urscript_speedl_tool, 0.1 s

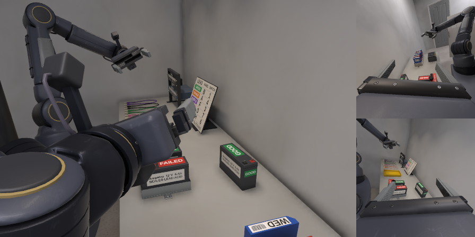R -43 120 320, 22 8 97, 92 -36 -18, 110. L -164 92 850, 45 7 -89, -83 39 -39, 110. Camera 484, -1 35 94, 100 4 0

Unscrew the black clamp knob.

speedl(in_tool([-0.004, 0.005, 0.099, 0.23, -0.14, 0.30]), a=5) # right
rq_move(0) # right
speedl(in_tool([0.000, 0.000, 0.000, 0.00, 0.00, 0.00]), a=5) # left
rq_move(0) # left
